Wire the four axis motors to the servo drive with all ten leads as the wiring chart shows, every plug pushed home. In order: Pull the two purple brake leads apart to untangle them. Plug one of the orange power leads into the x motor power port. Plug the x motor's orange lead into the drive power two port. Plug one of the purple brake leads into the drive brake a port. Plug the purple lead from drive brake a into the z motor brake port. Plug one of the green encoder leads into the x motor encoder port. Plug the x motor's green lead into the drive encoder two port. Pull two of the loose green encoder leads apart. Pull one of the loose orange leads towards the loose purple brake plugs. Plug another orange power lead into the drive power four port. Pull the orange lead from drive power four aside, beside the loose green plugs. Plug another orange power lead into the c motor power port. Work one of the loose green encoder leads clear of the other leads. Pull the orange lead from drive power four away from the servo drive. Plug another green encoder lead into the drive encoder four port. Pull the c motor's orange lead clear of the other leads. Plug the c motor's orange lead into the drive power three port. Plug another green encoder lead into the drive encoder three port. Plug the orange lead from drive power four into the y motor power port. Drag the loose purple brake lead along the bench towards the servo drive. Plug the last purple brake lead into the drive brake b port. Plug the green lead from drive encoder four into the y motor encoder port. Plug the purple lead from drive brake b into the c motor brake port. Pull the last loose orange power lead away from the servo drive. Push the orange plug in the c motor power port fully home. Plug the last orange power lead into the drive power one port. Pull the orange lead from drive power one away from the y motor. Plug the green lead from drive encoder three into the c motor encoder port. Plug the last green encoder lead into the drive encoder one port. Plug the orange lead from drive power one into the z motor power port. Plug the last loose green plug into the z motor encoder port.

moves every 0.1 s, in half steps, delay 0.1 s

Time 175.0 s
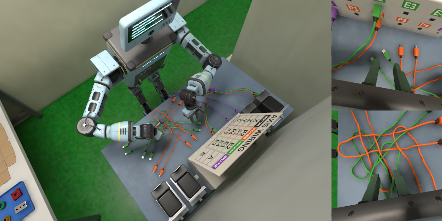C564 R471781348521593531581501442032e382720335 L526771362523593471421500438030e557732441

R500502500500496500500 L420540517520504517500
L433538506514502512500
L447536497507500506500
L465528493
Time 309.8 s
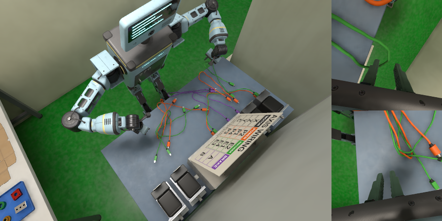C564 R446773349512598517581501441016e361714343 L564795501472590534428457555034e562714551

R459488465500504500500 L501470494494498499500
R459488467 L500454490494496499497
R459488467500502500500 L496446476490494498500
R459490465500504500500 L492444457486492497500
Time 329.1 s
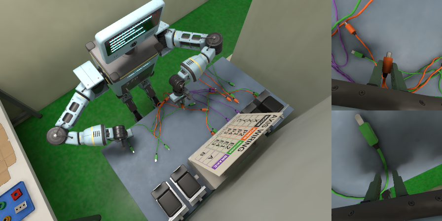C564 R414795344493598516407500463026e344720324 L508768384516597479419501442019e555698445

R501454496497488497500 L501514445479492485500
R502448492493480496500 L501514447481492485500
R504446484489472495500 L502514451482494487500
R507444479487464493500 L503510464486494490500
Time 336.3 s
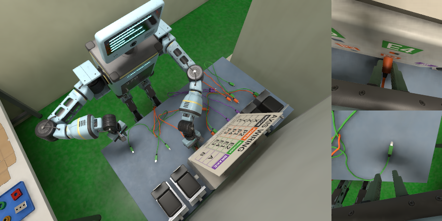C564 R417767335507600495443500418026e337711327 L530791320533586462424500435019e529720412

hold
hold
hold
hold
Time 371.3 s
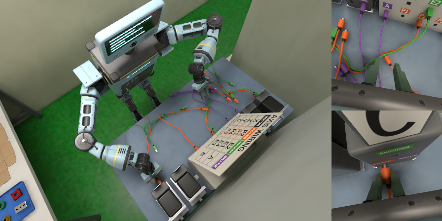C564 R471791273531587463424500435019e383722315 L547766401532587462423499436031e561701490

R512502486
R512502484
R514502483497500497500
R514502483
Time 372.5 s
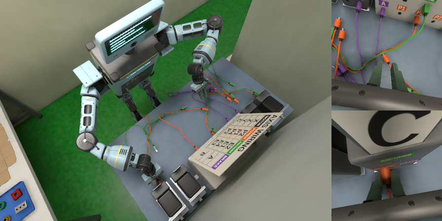C564 R473791271533586461424500435029e384722315 L542766399529588461419500441015e561699485

L407510469507536504500e502490435
R495496503 L401508467507538504500e498490425
R494484507 L401508465507538504500e491488418
R486476515 L400512469507538504500e486490414
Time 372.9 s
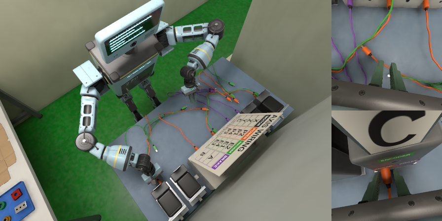C564 R472791272533586461424500435031e382722315 L522769392515590460406500465015e561697468

R479448519 L401504467508538502500e481490411
R462448530 L400510469510540502500e477498410
R452440529497498497500 L403506468508540502500e470494412
R439450532 L402508470508538500500e464496411
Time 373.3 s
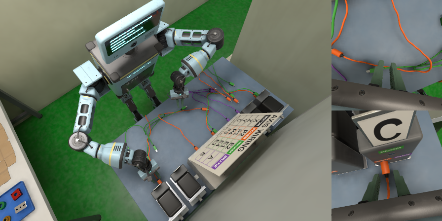C564 R467782276533586461424500435031e375717315 L503770386504593463401500490015e557695453

R433450529497500497500 L402508470508538500500e456498411
R431454528497500497500 L405512468506536499500e451502414
R433456531497500497500 L413514468504534499500
R431458530 L421516468504532499500
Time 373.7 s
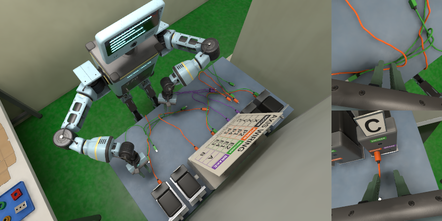C564 R453771283535584459424500435031e358713318 L482772379494595469402500518015e548695434

R426466525 L430522468502530500500
R421476518501500502500 L433526469500528502500
R420486513505500505500 L438526468500526502500e454520452
R423496510509500506500 L438524466500526500500e452516453
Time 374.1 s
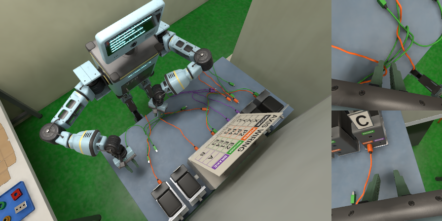C564 R437763288535583458424499435031e341711325 L466777372488595473409500541015e538699420

R441500506507500506500 L440524469498526500500e451520457
R463500501505500503500 L443522472498522500500e457520465
R484500500 L460518478500516500500e467516475
L475510486500512502500
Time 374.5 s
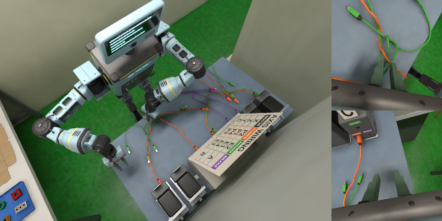C564 R424763290532587462424500435031e332711331 L452782365483595475418500557015e527703411

L487504495
R500502502
L500500500
R500500500
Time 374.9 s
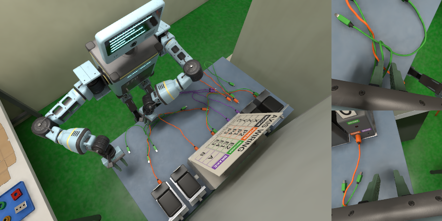C564 R423763290532587462424500435031e331710332 L449784364481595476421500561015e524705409

hold
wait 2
L502500500
hold
hold
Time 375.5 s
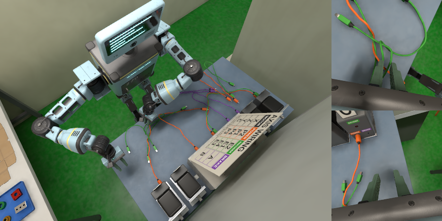C564 R423763290532587462424500435031e331710332 L449784364481595476421500561015e525705409

hold
L498500501
L495500503500502500500
L493500504500506500500
L493500504500506500500
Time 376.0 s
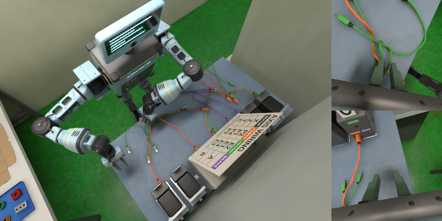C564 R423763290532587462424500435031e331710332 L448784364481595476422500563015e524705409

L492502506500506500500
L490504506500506500500
L493510504500506500500
L495518503
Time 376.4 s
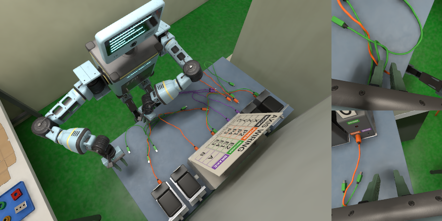C564 R423763290532587462424500435031e331710332 L446785365480595477425500566015e524706408

L498522501
L500522500
L500514500
L500506500
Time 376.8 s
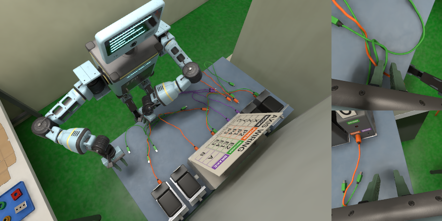C564 R423763290532587462424500435031e331710332 L446789365479595477425500566015e523709408

L500502500
hold
hold
L500500500500500500485
hold
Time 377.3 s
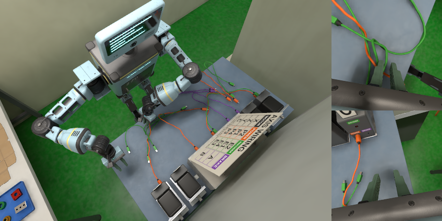C564 R423763290532587462424500435031e331710332 L446789366479595477425500566015e523709408

hold
hold
hold
hold
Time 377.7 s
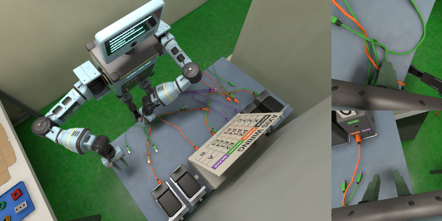C564 R423763290532587462424500435031e331710332 L446789366479595477425500566000e523709408

hold
hold
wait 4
L500500498500502500518
hold
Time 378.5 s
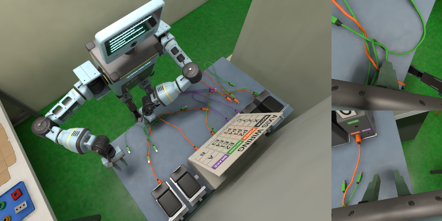C564 R423763290532587462424500435031e331710332 L446789366479595477425500567000e523709408

L501500496
L499500496500502500500
L499500496500504500500
L499502496
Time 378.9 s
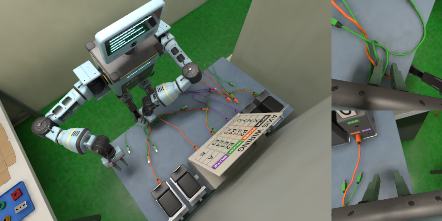C564 R423763290532587462424500435031e331710332 L446789364479595478427500568018e523709408

L501508496500502500500
L500514498
L500522498500502498500
L500528500
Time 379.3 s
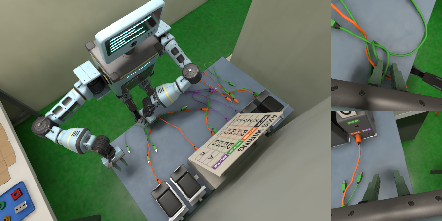C564 R423763290532587462424500435031e331710332 L446792364479595478428500569018e522711407

L500528500e495512497
L500524500e497510497
L500516500e500508500
L500510500e500506500
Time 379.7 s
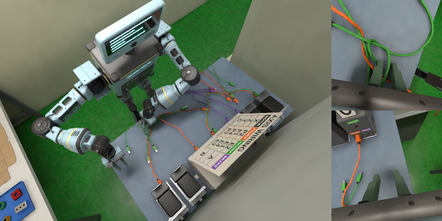C564 R423763290532587462424500435031e331710332 L446797364479595478428500569018e521713407

Le500502500
L500504500
hold
L500504500502500500482
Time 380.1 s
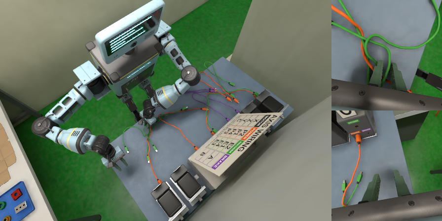C564 R423763290532587462424500435031e331711332 L446797364479595478428501569018e521714407

hold
hold
hold
hold
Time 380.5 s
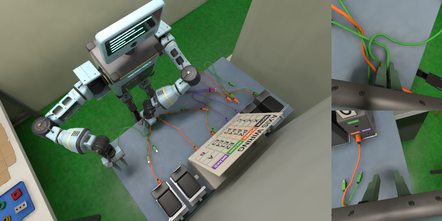C564 R423763290532587462424500435031e331711332 L446797364479595478428500569004e521714407

hold
hold
hold
hold
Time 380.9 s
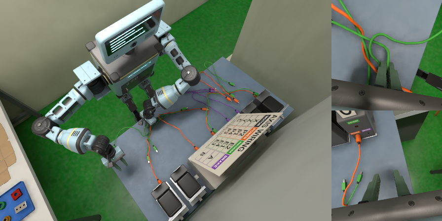C564 R423763290532587462424500435031e331711332 L446797364479595478428500569004e521714407

hold
hold
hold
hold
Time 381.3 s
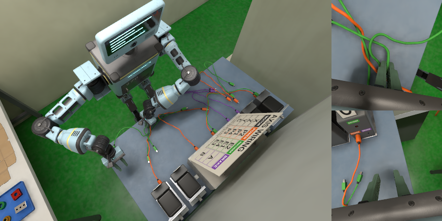C564 R423763290532587462424500435031e331711332 L446797364479595478428500569004e521714407

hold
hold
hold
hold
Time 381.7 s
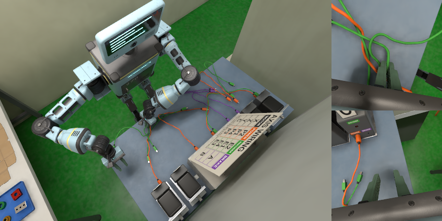C564 R423763290532587462424500435031e331711332 L446797364479595478428500569004e521714407

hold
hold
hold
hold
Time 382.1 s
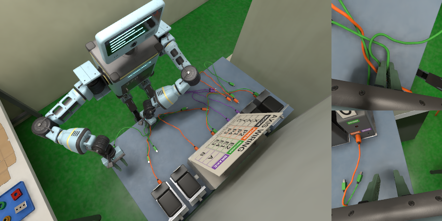C564 R423763290532587462424500435031e331711332 L446797364479595478428500569004e521714407

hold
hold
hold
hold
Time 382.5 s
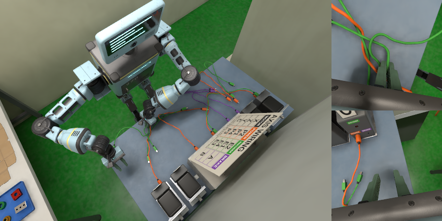C564 R423763290532587462424500435031e331711332 L446797364479595478428500569004e521714407

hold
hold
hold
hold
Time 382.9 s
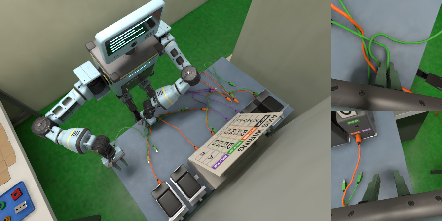C564 R423763290532587462424500435031e331711332 L446797364479595478428500569004e521714407

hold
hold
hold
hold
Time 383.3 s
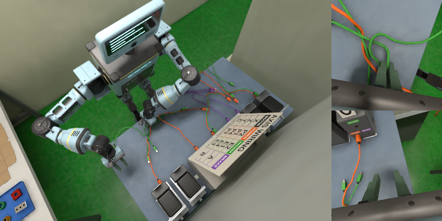C564 R423763290532587462424500435031e331711332 L446797364479595478428500569004e521714407

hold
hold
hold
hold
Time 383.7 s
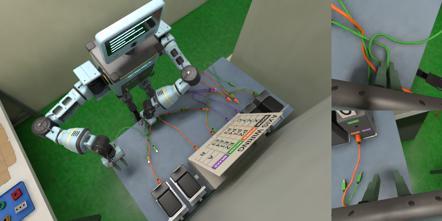C564 R423763290532587462424500435031e331711332 L446797364479595478428500569004e521714407

L498498508
L501492513
L503482519
L503472528
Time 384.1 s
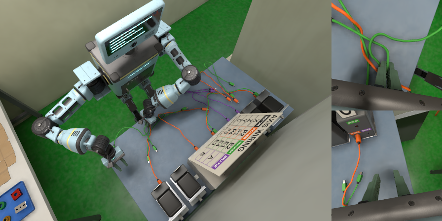C564 R423763290532587462424500435031e331711332 L447795366479595479428500569004e523712408

L506470532
L508472535
L514476536e523476516
L517480539e524478518
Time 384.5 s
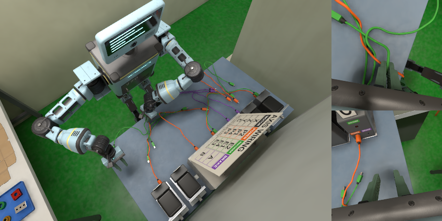C564 R423763290532587462424500435031e331711332 L449789374479595478428500569004e527707410

L519484540e526484521
R502500500 L519486540e528486521
L519488540e526488521
L518490537500500500500e524490520
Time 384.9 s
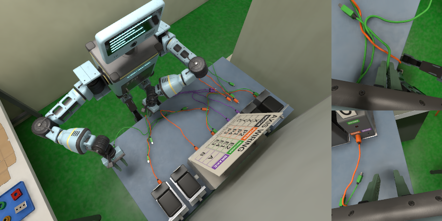C564 R423763290532587462424500435031e331710331 L452786381479595478428500569004e532705414

L514492528e517490516
L510496519
hold
hold
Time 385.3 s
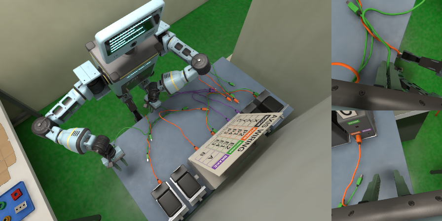C564 R424763290532587462424500435031e331710331 L455785387479595478428500569004e536703418

L500500500
hold
hold
L501496502
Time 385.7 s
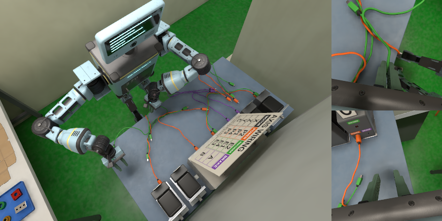C564 R424763290532587462424500435031e331710331 L455785387479595478428500569004e536703418

L505492505
L510486511
L513482515
L514480518
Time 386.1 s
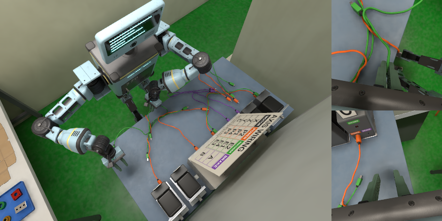C564 R424763290532587462424500435031e331710331 L456782388479595478428500569004e537702419

L516478520
L516476518
L516476518
L517478516
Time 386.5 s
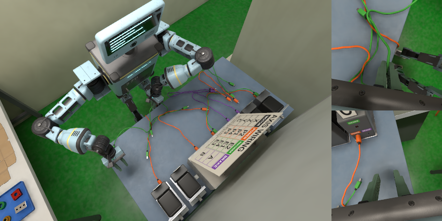C564 R424763290532587462424500435031e331710331 L460777392479595478428500569004e541698424

L517476514
L517474514
L518476513
L516476510
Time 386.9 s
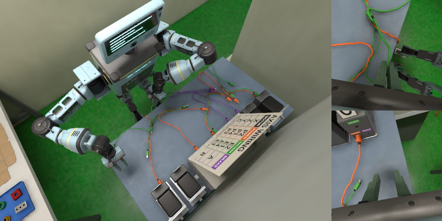C564 R424763290532587462424500435031e331710331 L464772396479595478428500569004e544694429

L516478510e509478523
L512484509
L506490508
L503494503
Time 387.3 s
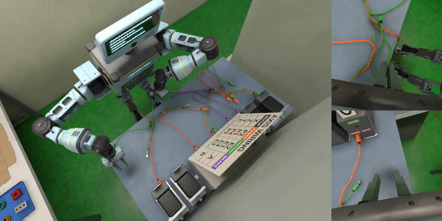C564 R424763290532587462424500435031e331711331 L467768398479595478428500569004e547690434

hold
hold
hold
hold
